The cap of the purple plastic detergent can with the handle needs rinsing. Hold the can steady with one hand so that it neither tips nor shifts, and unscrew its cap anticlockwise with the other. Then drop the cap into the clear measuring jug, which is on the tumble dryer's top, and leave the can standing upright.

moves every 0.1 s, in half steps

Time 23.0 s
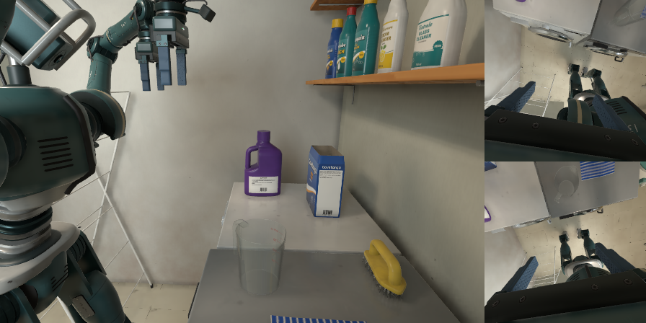C515 R463499414500600500494500400110e426459351 L434503471500600499495499400110e376471515

R500500500500500500460 L500500500500500500468
R503506502501498498460 L506504502498500499500
R505514507504496495460 L515512507497498498500
R510528513507490488500 L534524515492498494500
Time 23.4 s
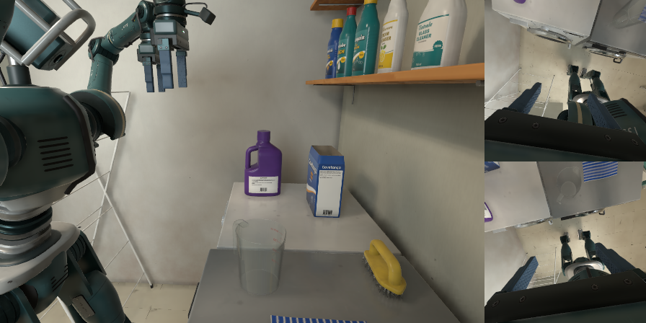C515 R464501415503600502497502400110e426459350 L436505472502600498496498400084e377472516

R515542520512484482500 L552534521487496490500
R517552526515482478460 L563542527483496486500
R520556529516480477460e502502478 L569544529482494484500e520546539
R519558531514480476460 L570544530482494484500e520548536
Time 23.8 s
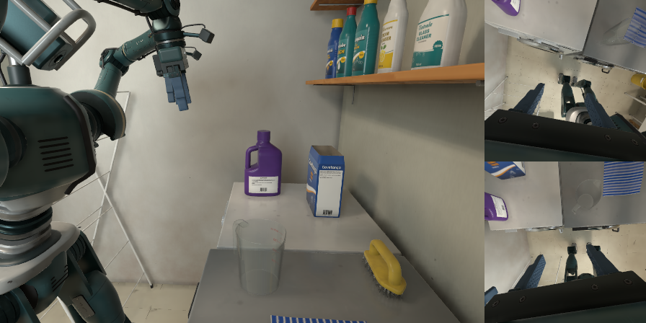C515 R468513421519597514512512401075e427460345 L450514478512598485499485401078e381480524

R520556529515480474463 L572542532481492482500e520556539
R520556529517480475500 L574542533478492483500e520564539
R520556529516480477500 L572540534476492481500e517570536
R519554531514480476500 L571538536476490481500
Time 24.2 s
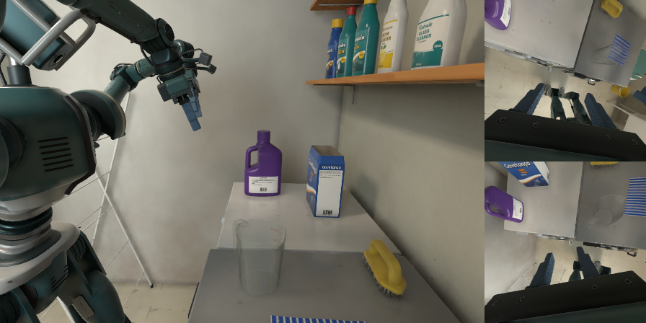C515 R473525428533590529530519406043e428461343 L466524485526592470502469405078e386494532

R519554531515480474500 L571534539475488480500
R518554532517478475500 L570532540473488479500e510576523
R518554532516478477500 L570530543472486480500e500550513
R516550528515482478500 L564524545474486482500
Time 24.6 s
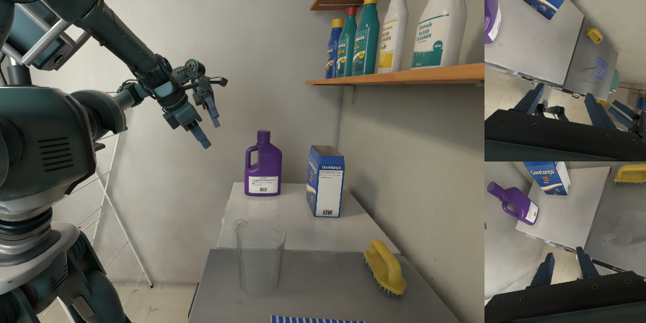C515 R477536434542580543546522414043e430462346 L479530493540581457505452413078e388509537

R516542525515484478500e481488549 L555516546477484484500
R513538523512484482500e479490555 L550510547480484487500
R508534519508486486500e499502537 L538504543485486490500
R505528517506490489500e533524500 L527500537491486495500
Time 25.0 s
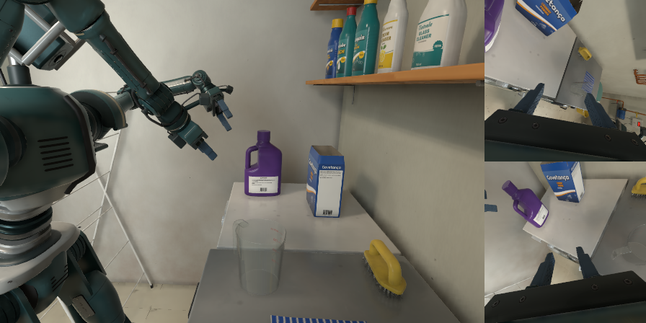C515 R479545440547569555560521423043e427460355 L490533504553569451509437422078e388511537

R506524515506490489500e565546470 L522496533494486498500
R509520515509490489500e572556460 L524496531496488499500
R512526520510488485500e578572462 L528494542500486503500
R513538528513484480500e587600464 L531490560511480509500
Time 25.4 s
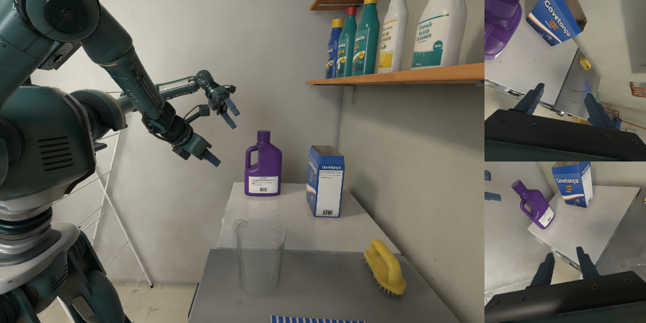C515 R481551444548560563568519430043e442472349 L496532513557569456518437424078e391513538

R515544532516482477500e584620465 L532490566518478512500
R515540530515482478500e569622468 L528494561520478513500e599604491
R513536528513484480500e554618471 L525498555522480515500
R510530526512486482500e541616474 L527494547527484514500
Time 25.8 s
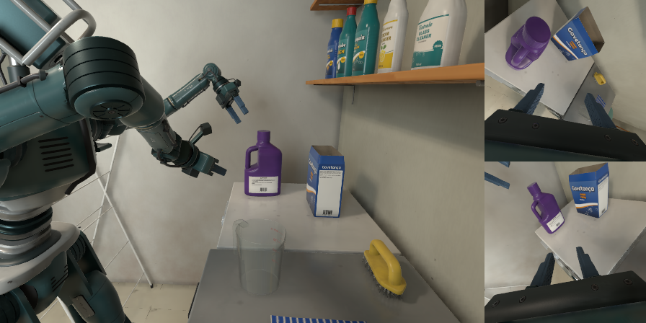C515 R484559450548547574578515439043e457498342 L501531525555579473534449421078e409531536

R507528526511486483500e532642469 L531500545530486516500
R510526526511486483500 L534502547532486515500
R510528526511486483500e495704468 L538506548532488515500
R510528526512486482500e472708480 L543508549532488515500
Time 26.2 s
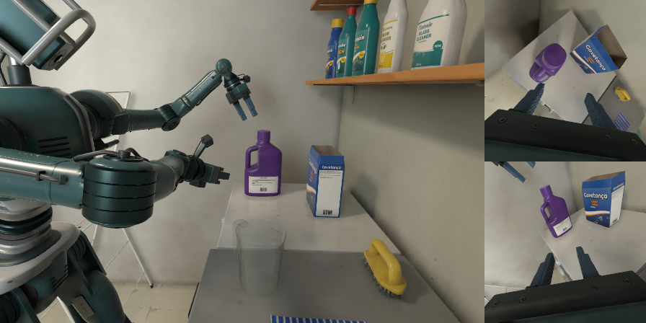C515 R486567456545535582586509450043e461533336 L510532536545589499547475416078e425531530

R514534524513486480500e457670499 L547510547533488513500
R513530526512486482500e459618513 L545512543531490512500
R509524527511488486500e468576518 L539512538525492510500
R505516519509492489500e480544515 L527508527518496506500e522480485
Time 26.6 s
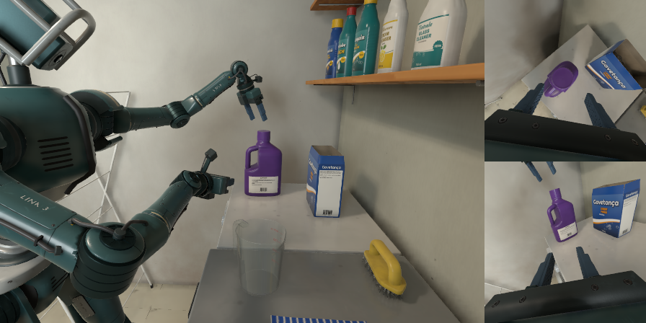C515 R489573461540523589591502459043e453560338 L518535545536591520554496416078e436527524

R503510512506494492500e488524508 L518504516512498504500e509484495
Re493512505
hold
hold
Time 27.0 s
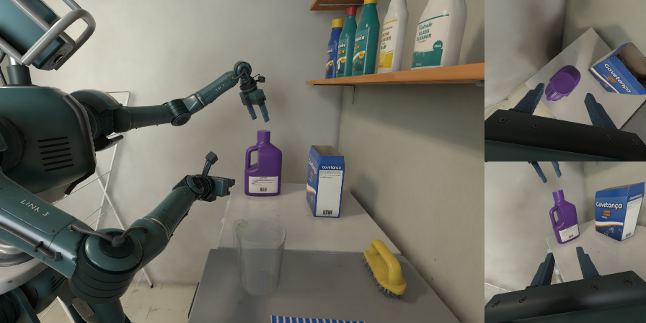C515 R489574462538520590592500461043e452564339 L520535546535591523555500416078e438525523

L502510501
L502522504
L507540508
L511554512
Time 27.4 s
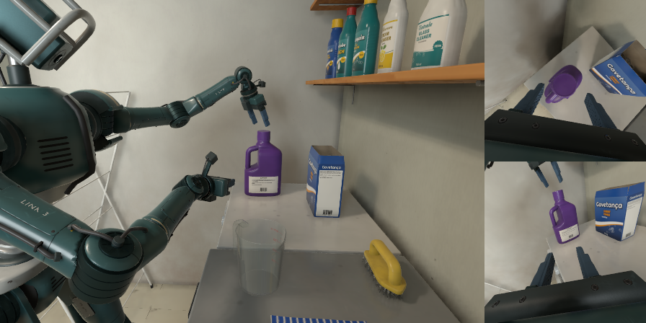C515 R489574462538520590592500461043e452564339 L521542547535591523555500416078e437527523

L516556512
L517548511
L515538507
L512528507
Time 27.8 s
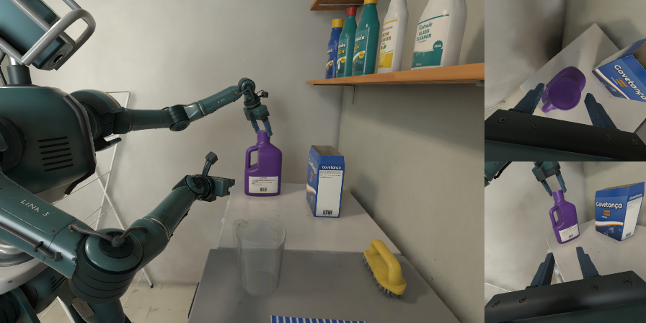C515 R489574462538521590592500461043e452564339 L524551549535591523555500416078e437530523

L508520506
L503512502
L502504501
hold
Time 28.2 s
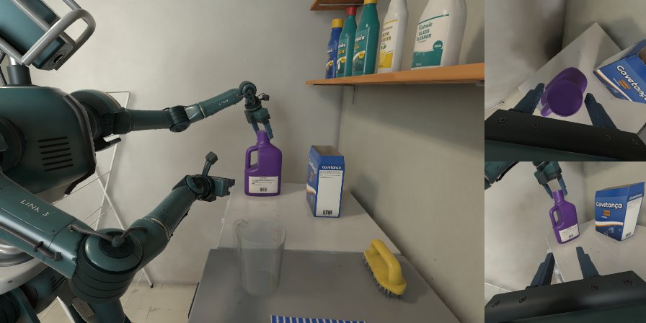C515 R489574462538521590592500461043e452564339 L525554550535591523555500416078e437531523

hold
L500500500500500500460
L500500500500500500460
L500500500500500500460
L500500500500500500460
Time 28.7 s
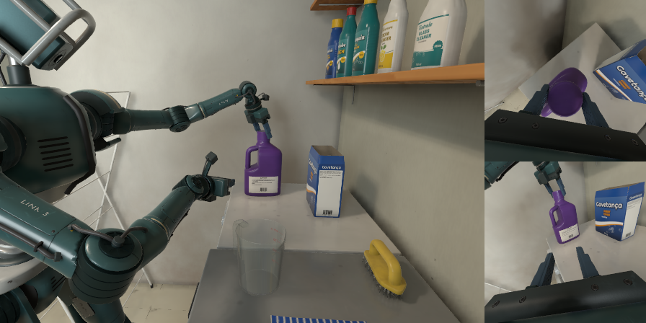C515 R489574462538521590592500461043e452564339 L525554551535591523555500416057e437531523

L501500498500500500460
L501500498500500500490
L501500498500500500490
L501500498500500500490
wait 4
L501494498
L501490496
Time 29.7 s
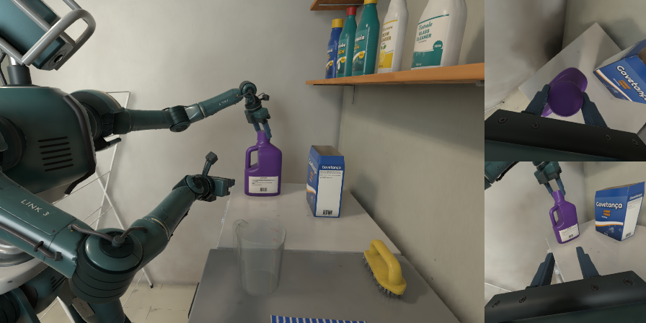C515 R489574462538521590592500461043e452564339 L525554550535591523555500416056e437531523

L498482480
L493476461501498498500
L487474436498498499500
L482474422497498498500
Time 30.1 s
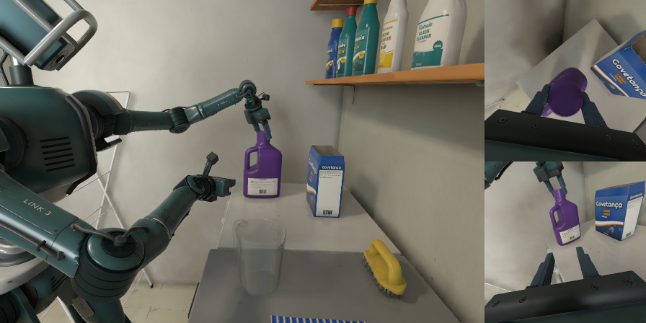C515 R490574463538521590592500461043e452564339 L524553541533591524556501417056e436532523

L482474417498496496500
L481466418
L482468419501496498500
L483474418501496498500e512510489
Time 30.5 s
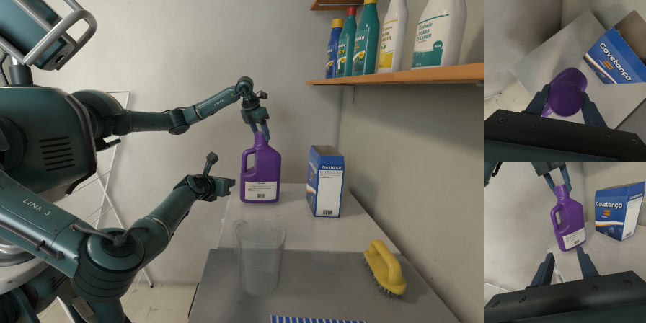C515 R489574463538521590592500461043e452563339 L521551524533591525559501419056e436534523

L485482416501496496500
L483484418
L482484419500496497500e513496490
L482484419501496498500e515482491
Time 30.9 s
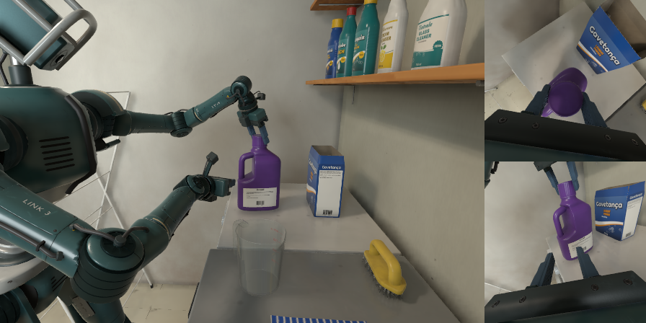C515 R490574463538521590592500461043e452563339 L518551506533591526561500421056e439536521

L482484419501496498500e515478491
L483486418e516474490
L483486418500496497500e517472488
L484488424e520472485
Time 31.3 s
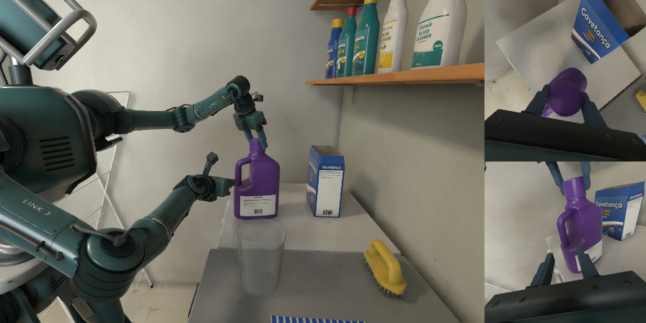C515 R490574462538521590592500461043e452563339 L515552489532591527563500423056e443531518

L488494447e514480488
L491500473501500498500e507488495
L495500491e499496502
L497496498e500496500
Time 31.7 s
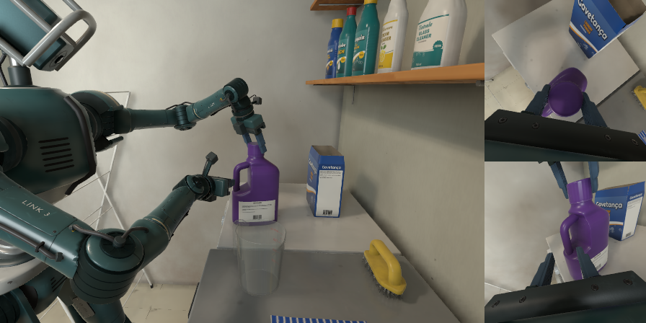C515 R489574462538521590592500461043e452564339 L514553483533591527563500423056e444529517

Le500498500
hold
hold
hold
R504504508 L502510501500500500516
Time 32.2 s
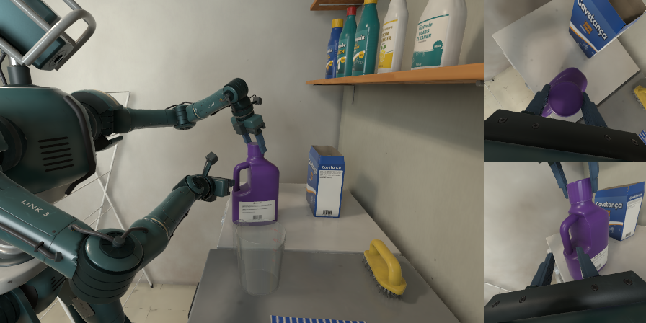C515 R489574462538521590592500461043e452564339 L514553483533591527563500423056e444529517

R511510519e499506524 L502512501499500502500
R521518537e495512545 L497514500494500511500
R529522554e494512562 L496512499485500519500e505490497
R528518558e499500566 L495504496483500522500e505480497
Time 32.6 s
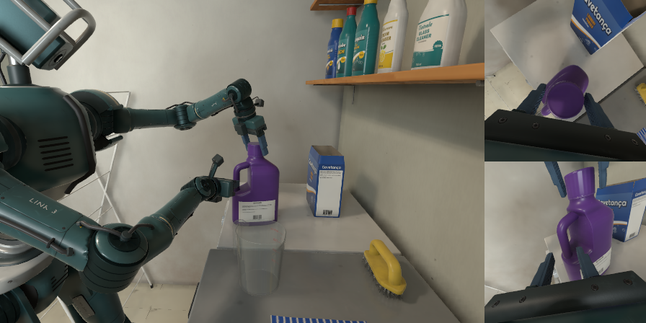C515 R493578470538521590592500461043e451565348 L514555483526594522563500423072e445528517

R523512554e502490562 L494500495483500522500e507476495
R520508546 L495500493481500524500
R517508536 L495500496481500524500
R511506524e500494523 L495498496483500522500e506474492
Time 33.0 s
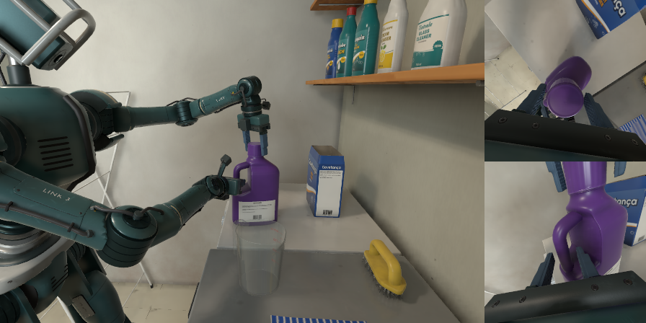C515 R498580480538521590592500461043e451563360 L513555482509599508563500423072e447525515

R506502515e499494517 L497498495484506520500e505464494
R502500507 L498496499490538513500
L500500500496572505500
L499502502500588500500
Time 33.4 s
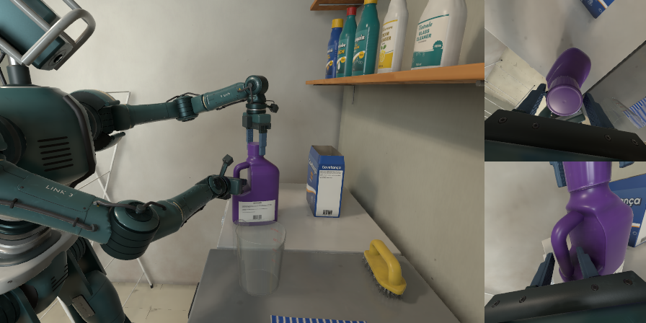C515 R499581482538521590592500461043e451562363 L512555481500600500539500408072e448520514

L500500500502586501500e496492502
L500500500502554501500
L500498500500518500500
L500500500
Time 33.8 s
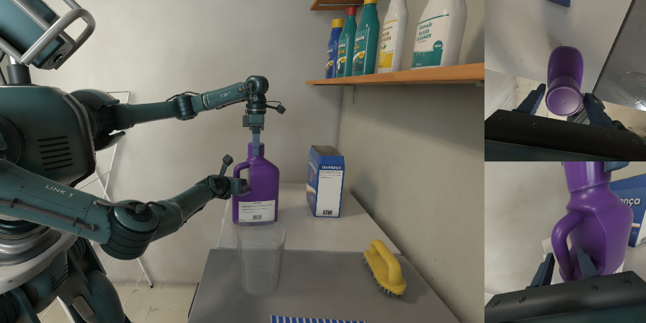C515 R499581482538521590592500461043e451562363 L512555481500600500499500400072e447519514

R500500500500500500460
R500498500500500500460
R500498500500500500460
R500500500500500500467
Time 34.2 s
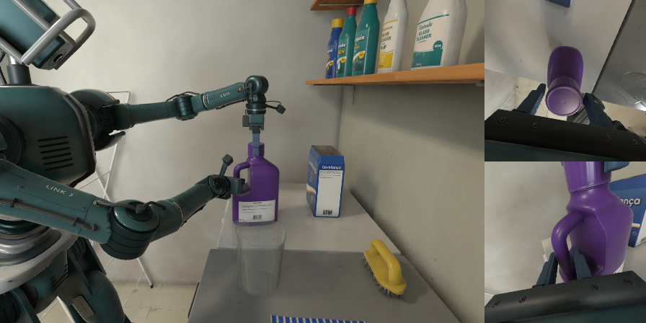C515 R499581482538521590592500461029e451562363 L512555481500600500499500400072e447519514

hold
hold
L500500500500500500460
L500500500500500500460
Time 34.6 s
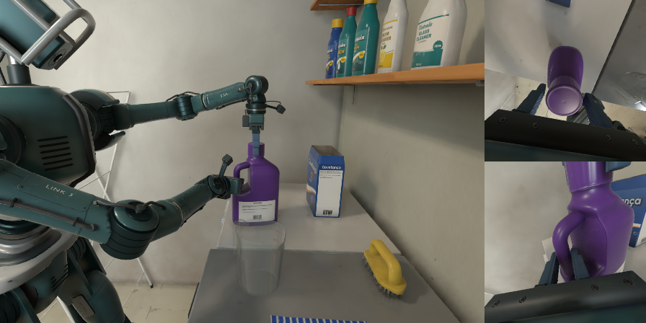C515 R498581482538521590592500461024e451562363 L512555481500600500499500400071e447519514

L502500501500500500460
L502500501500500500460
L500500497500500500490
L501500496500500500490
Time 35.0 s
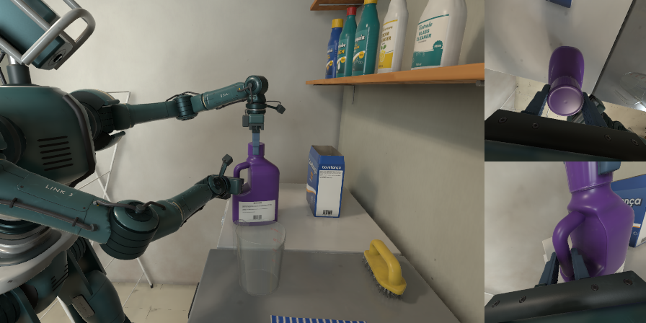C515 R498581482538520590592500461024e451562362 L512555482500600500500500400057e447519514

L500500497500500500490
hold
L501500498
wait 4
R502500501 L501500496500490500500
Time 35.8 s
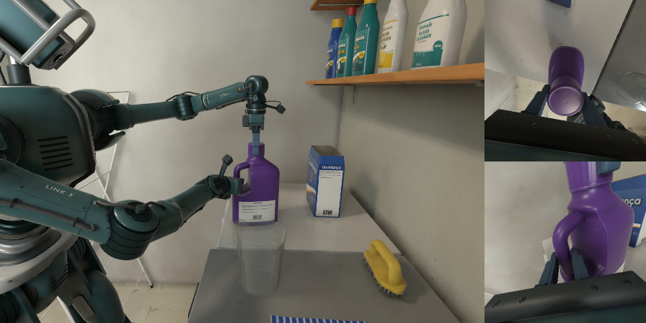C515 R498581482538520590592500461024e451562362 L512555482500600500500500400057e447519514

R499502504 L503500492500480500500
L503500492500470500500
R500502510 L502500494498460499500
R500502510 L502500497498454499500
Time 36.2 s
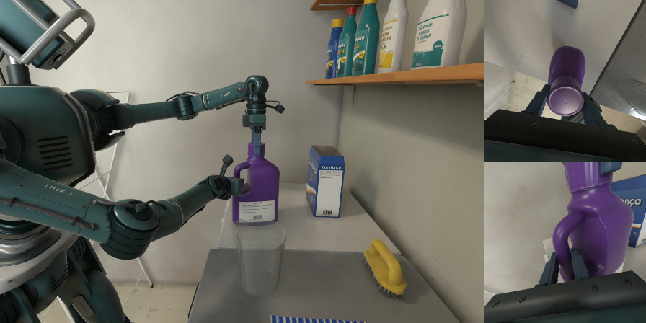C515 R498581482537520591593500462024e452561362 L512555481500600501513501401057e448519514

R501502508 L502500497498452499500
R501502506 L501500498498452499500
R502502504 L501500498500450500500
L501500498500438500500
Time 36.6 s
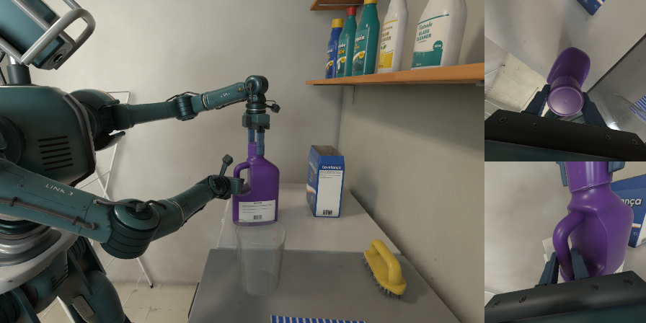C515 R498581482537521590592500462024e451561362 L512555482500600500544500410057e447520514

L501500498500426500500
R502500501 L501500498498414499500
L500500500500404500500
L500500500500400500500
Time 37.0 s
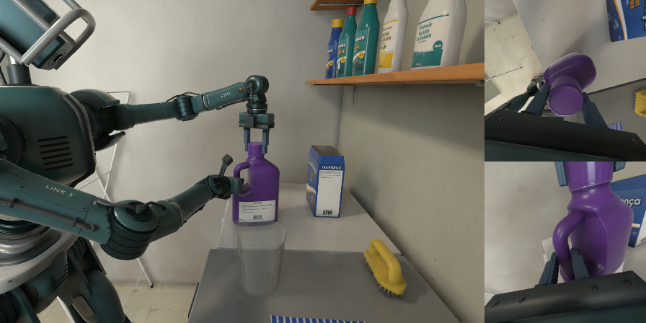C515 R498581482538521590592500461024e451562362 L512555482499600500588501453057e448520513

L498500499498398499500
L498500499500398500500
L497500500500398500500
L497500500500398497500
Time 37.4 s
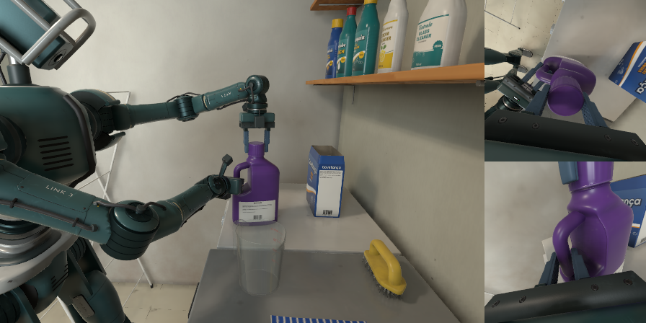C515 R498581482538521590592500461024e451562362 L513555482499600500596501528057e448520513

L497500500501398498500
L497500500500398500500e495494503
L497500500500398500500
L496500499501398498500
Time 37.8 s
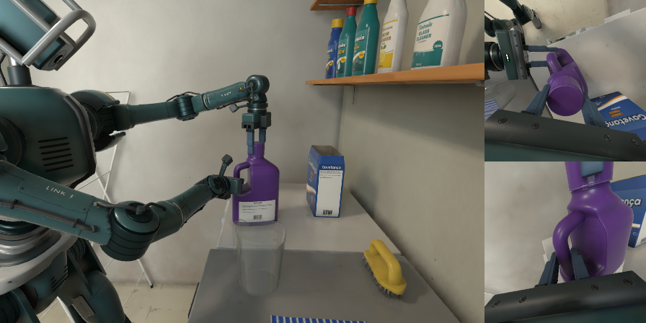C515 R498581482538521590592499461024e451562362 L513554482500600500549500587057e448520513

L496500499501400498500
L496500499500400500500
L497500498500398500500
L497500498500398500500
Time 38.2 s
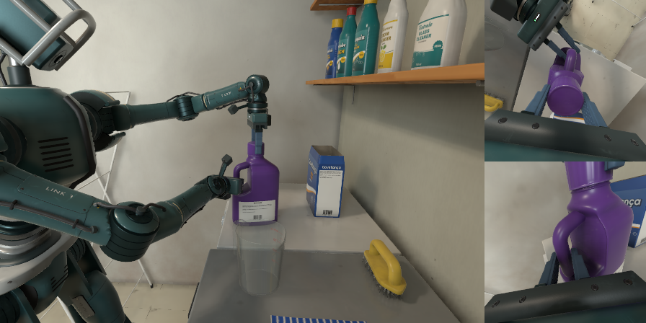C515 R498581482538520590592499461024e451562362 L513554482500600500484500599057e448520513

L495500496500398500500
L495500496500398500500
L495500496500400500500
L495500496500400500500
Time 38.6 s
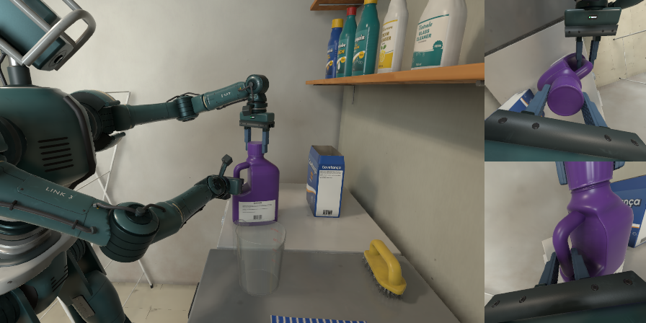C515 R498581482538520590592500461024e451563362 L513554482500600500420500560057e448520513

L497500498500398500500
L498500496500398500500
L498500496500402500500
L498500496500418500500
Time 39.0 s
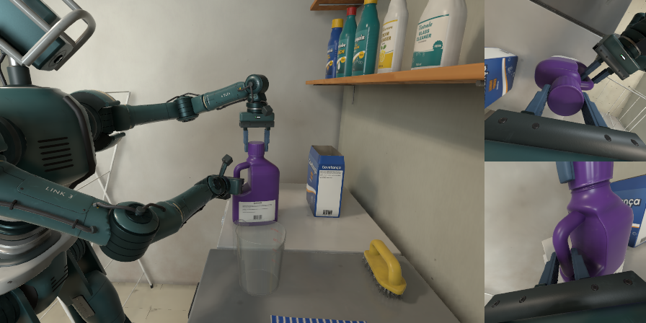C515 R499581482538520590592500461024e451562362 L513554482500600501402500478057e448521513

L498500496499436502500
L498494496499454502500e496490502
L498488496498472499500
L498490496498488499500
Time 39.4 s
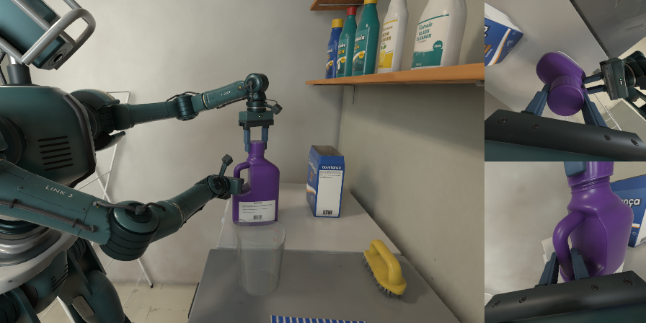C515 R499581482538520590592500461024e451562362 L512553482500600501417500444057e448519514

hold
hold
L500498497500500500500
hold
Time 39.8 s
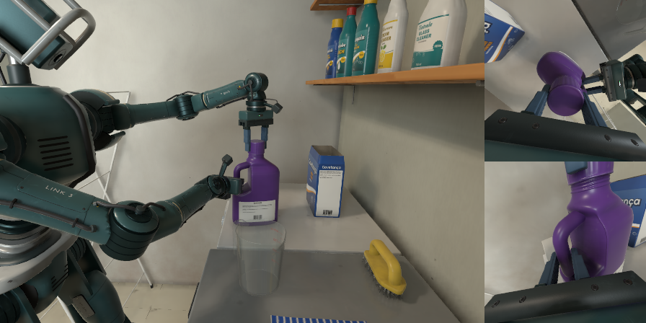C515 R499581482538521590592500461024e451562362 L512553482500600500418500442057e448519514

hold
L500480497e500476497
L500460500e498460496
L500444500e498452493
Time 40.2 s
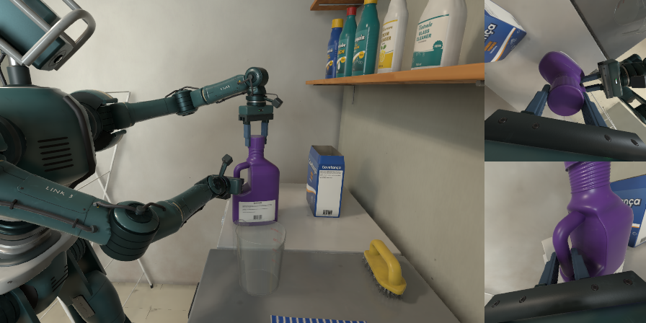C515 R499581482538521590592500461024e451562362 L512547482500600500418500442057e447515513

R502500501500500500518 L500442500e497450490
L501456493e499458489
L501472480500502500500e500466487
L500480452500506500500e509464476
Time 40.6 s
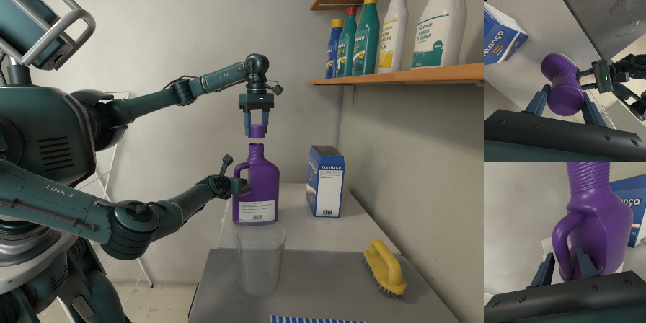C515 R499581482538521590592500461042e451562363 L513538479500600500417500444057e447506511

R497500498 L501484424500510500500e517470465
R496498489 L501492406500512500500e524476457
R492496478 L500502398500512500500e526478451
R484492462 L500506398500512500500e527480447
